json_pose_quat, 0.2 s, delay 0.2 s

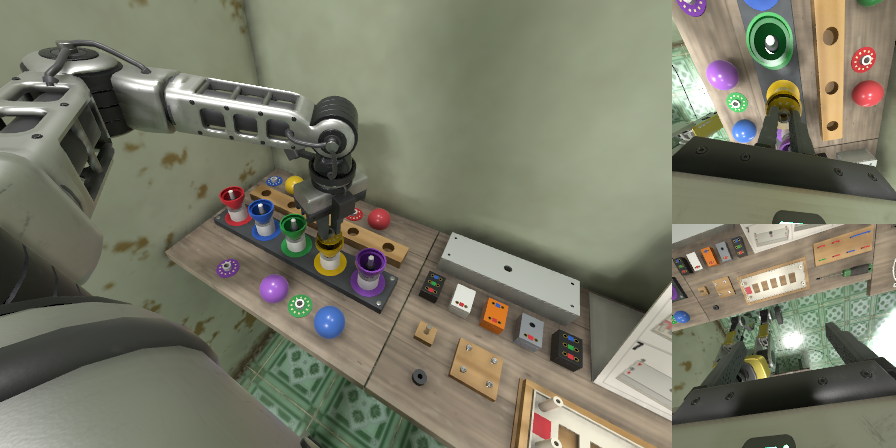R 265 -305 1211, 0 0 -100, 0 -100 0, 110. L 392 244 942, 3 8 -100, 92 -38 0, 16. Base. Head 33 46. Camera 108 44 1315, 58 38 -72, 55 -84 0
{"right": {"position": [0.265, -0.305, 1.211], "rotation": [0.000, 1.000, 0.000, 0.000], "gripper": 0.110}, "left": {"position": [0.392, 0.244, 0.942], "rotation": [0.023, -0.831, -0.555, -0.035], "gripper": 0.016}, "base": [0.000, 0.000, 0.000], "head": [0.578, 0.798]}

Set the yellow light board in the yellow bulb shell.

{"left": {"position": [0.392, 0.245, 0.922], "gripper": 0.012}, "head": [0.577, 0.798]}
